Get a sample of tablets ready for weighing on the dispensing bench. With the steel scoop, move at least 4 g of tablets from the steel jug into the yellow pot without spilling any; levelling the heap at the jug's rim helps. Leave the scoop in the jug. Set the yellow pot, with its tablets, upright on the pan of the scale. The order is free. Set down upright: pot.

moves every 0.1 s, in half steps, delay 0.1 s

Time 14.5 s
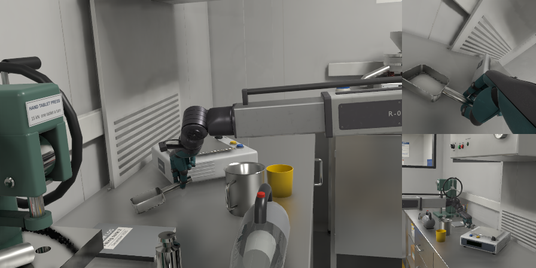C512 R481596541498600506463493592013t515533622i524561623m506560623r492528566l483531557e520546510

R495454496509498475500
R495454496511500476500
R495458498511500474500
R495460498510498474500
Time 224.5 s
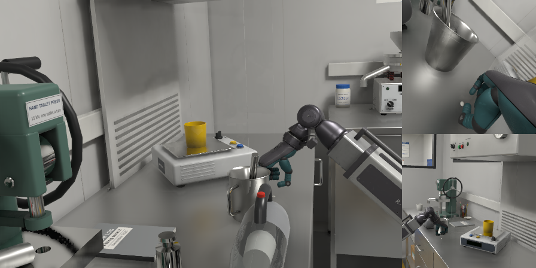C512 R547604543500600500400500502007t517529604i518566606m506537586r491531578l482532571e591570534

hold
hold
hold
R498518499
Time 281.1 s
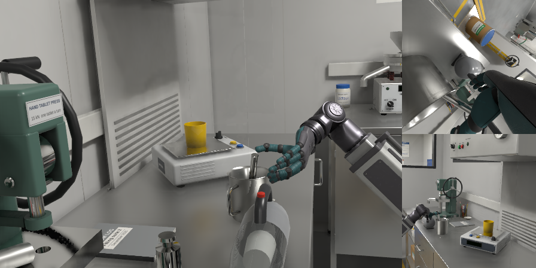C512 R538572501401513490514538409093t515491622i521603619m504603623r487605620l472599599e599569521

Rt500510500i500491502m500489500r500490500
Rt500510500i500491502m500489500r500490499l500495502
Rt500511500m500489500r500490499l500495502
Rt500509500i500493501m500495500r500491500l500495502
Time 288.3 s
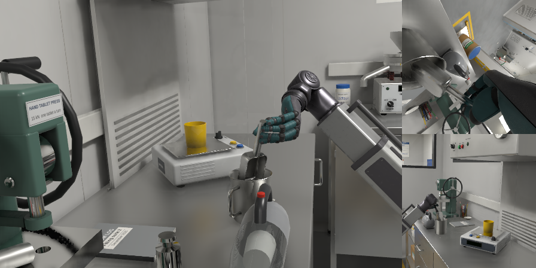C512 R535554499409515460542541419012t516534622i522561623m504561622r488559619l472561608e584549532

R482472525469508486500
R482474525469510486500
R483476528467510485500
R484480530466510487500
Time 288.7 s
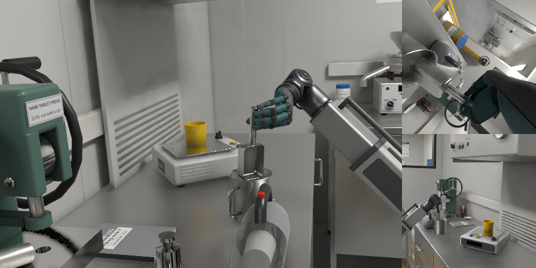C512 R532547506409516462540514409012t516534622i522561623m504561622r488560619l472561608e581548539

R484486530466510487500
R486490531465512489500
R486492531465512489500
R488496532467514490500
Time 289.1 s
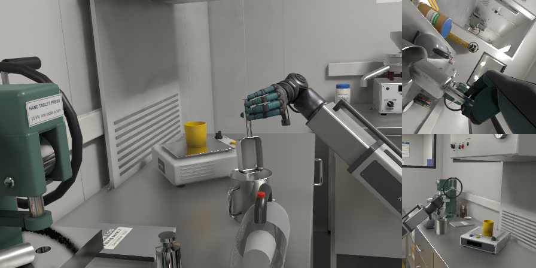C512 R529543513408516465533487407012t515534622i522561623m504561622r488560619l472561608e580551545

R491500531467514490500
R494502524473512492500
R497502516478510495500
R499502508
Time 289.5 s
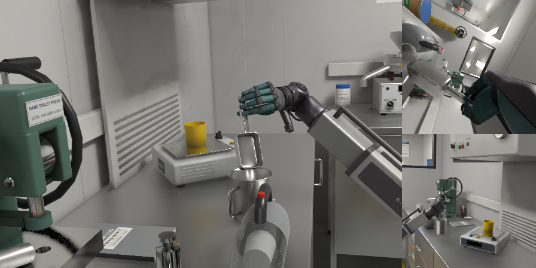C512 R527543519406515470523463410012t515534622i522561622m504561622r488560620l472561608e582557548

R499502502496502500500
hold
hold
R505486504496506494500
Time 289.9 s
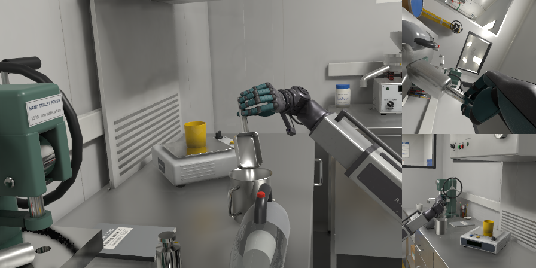C512 R527543521405514471520458412012t515534622i522561622m504561622r488561620l472561608e583560548

R511474514491510485500
R517480521487516479500
R519494526485520476500
R522506529484520473500t502521490i499488497
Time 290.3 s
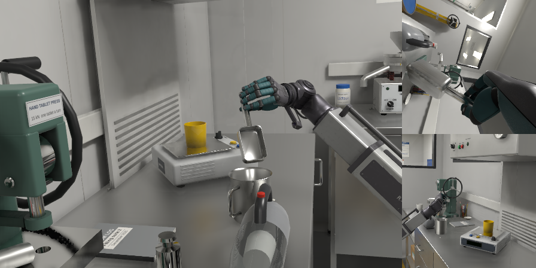C512 R529540524405522477510452413012t515534622i522561622m504562622r488561620l472561608e587555549

R524512530482520472500
R524516530482522472500
R522518529484522473500
R521522531484522473500
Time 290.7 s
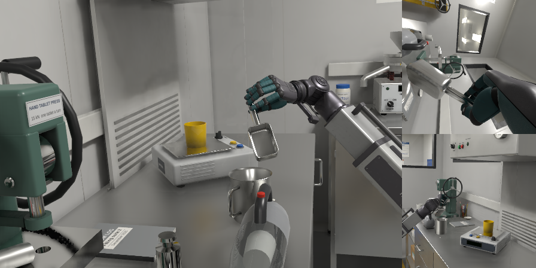C512 R535543531408538487487441421012t515534621i521561622m504561622r488561620l472561608e596554549

R521524531484522473500
R521528531484522473500
R519530530484522473500
R517534531484524471500
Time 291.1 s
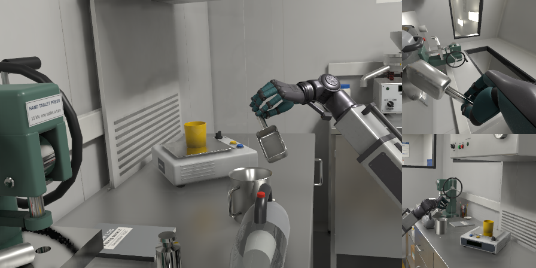C512 R540549538416554495463437432012t515534621i521561622m504561622r488561620l472561608e602554549

R514536532484524471500
R514538532486522472500
R514540532487522470500
R514540532487522470500
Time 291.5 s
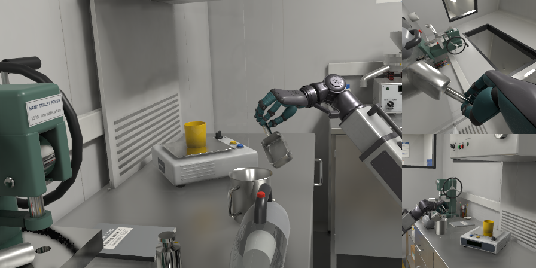C512 R544557546429570501440439448012t515534621i521561622m504561622r488561620l472561608e606555549

R514540532487522470500
R514540532488522468500
R512542532490522469500t507519493i499485495m500497499l500496500
R513542530490520469500
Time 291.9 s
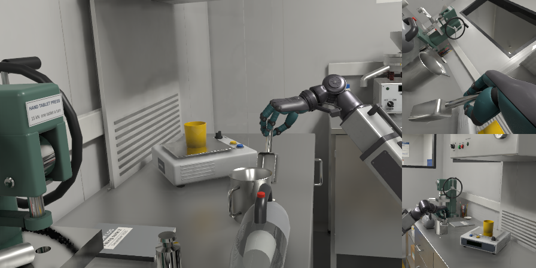C512 R547567553446584503421450465007t510538619i522561622m504559621r488557618l472561608e607555551

R513544530488520468500
R513546530488520468500t509517493i498483495m500498500
R509548528488518468500
R503552523486514472500t504513494i499491497m500498500l500502500
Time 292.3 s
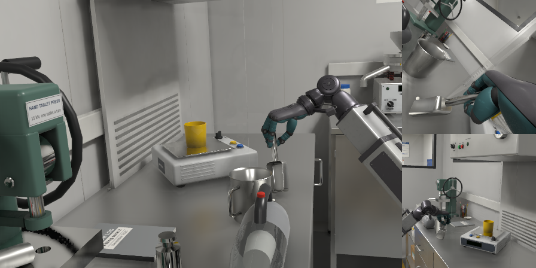C512 R551575559464593502409465479004t511540620i523561623m504557620r488557618l472557607e605555554

R497554516487510475500t500490505i500505501m500502503r500502501l500504500
R495552511488506477500i500505501
R494532504
Ri499501500
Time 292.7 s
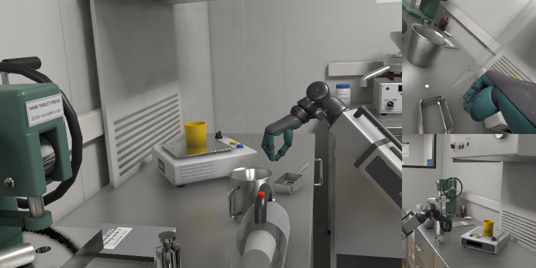C512 R552588564485599494402484491001t515541621i522557622m504558623r488558619l472560608e599559558

hold
R499500497500500500500
hold
R498500499
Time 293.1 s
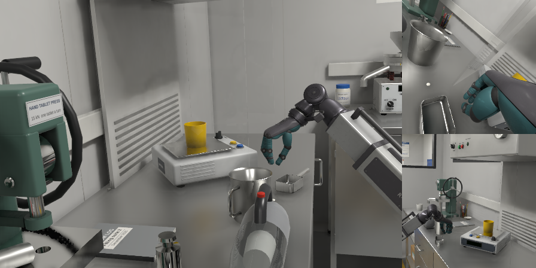C512 R552590564486599493401486492006t515537622i521558622m504558623r488558619l472561608e598560558

hold
R498496499
R499484497e502484501
R499470497e501470498
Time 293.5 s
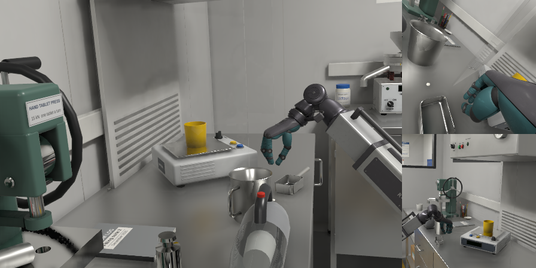C512 R552590564486599493401486492006t515537622i521558621m504558623r488558619l472561608e598560559

R498464499e502464501
R498472499e501472503
hold
hold
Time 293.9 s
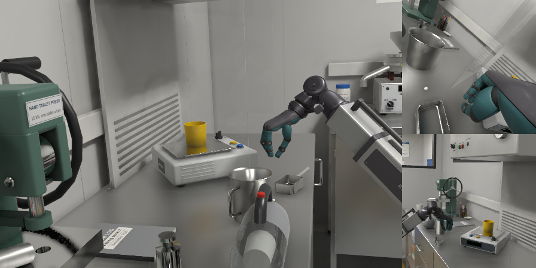C512 R552584564486599493401486492006t515537622i521558621m504558623r488558619l472561608e598553559

hold
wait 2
Ri500501501
Rt500495501i501507501m500503500r500499500
Rt499481503i502522502m500514502r500494497l502496499
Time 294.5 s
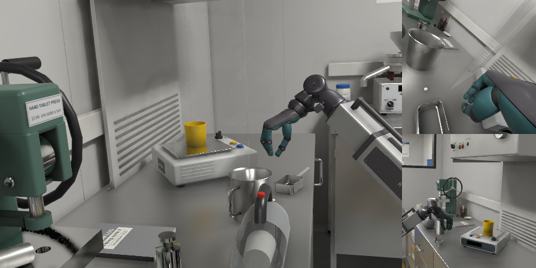C512 R552583564486599493401486492006t515537622i521558622m504558623r488558619l472561608e598553559

Rt500468502i502529500m501526503r502480482l506485493
Rt501464499i502535496m502536500r503476470l509475478
Rt500469497m502527499r503483466l507478468
Rt500483497i501514496m501520497r501493480l504488472
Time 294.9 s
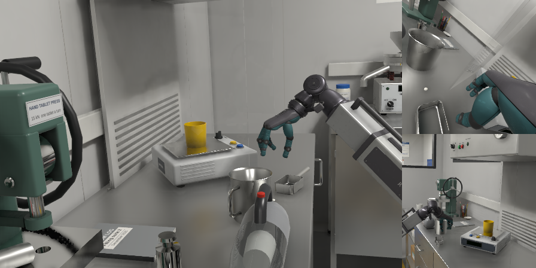C512 R552583564486599493401486492065t515507625i523589623m505585626r490539602l478544600e598553559

Rl502497484
Rr500499497
R503498499500502500500t500501500i500498501m500500499r500499495l501500498
R513500506498510495500t500505500i500495502m500496500l500500499
